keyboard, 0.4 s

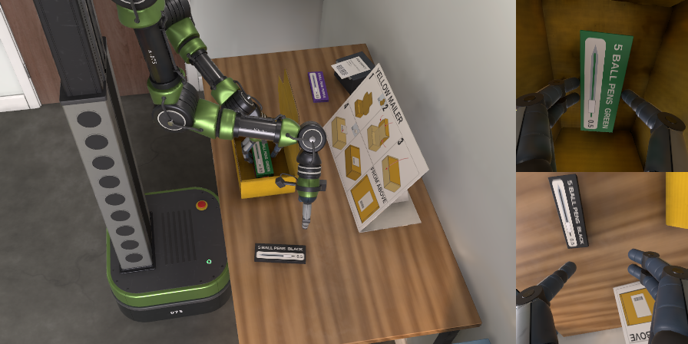R 134 1311 898, 0 100 0, 6 0 100, 71, tips 0 -45 146, 12 43 147, -12 43 147. L 18 1400 1169, 0 100 0, 99 0 15, 57, tips 0 36 145, 12 -38 147, -12 -39 147. Base. Camera 1445, 0 79 62, 100 0 0

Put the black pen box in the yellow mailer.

L> r5 z8 thumb 0 2 0
